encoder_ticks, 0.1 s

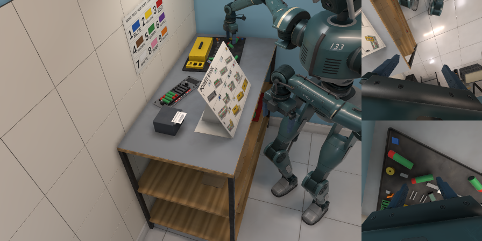R joints 76 123 -121 55 125 -61 -67, -70 -768 57, 0 -1 -100, 22 97 -1, 73. L joints 87 26 -75 106 91 -104 79, 411 67 223, 0 0 -100, 0 100 0, 110. Torso joints 415. Base. Camera 1091 615 1044, -33 -66 -68, -83 55 -13
2908,3445,669,2669,3466,1352,1290,73,3034,2348,1197,3251,3081,864,2948,110,415,0,0,2048

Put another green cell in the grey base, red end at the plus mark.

2931,3437,643,2663,3465,1364,1291,73,3034,2347,1197,3251,3081,864,2949,110,415,0,0,2048
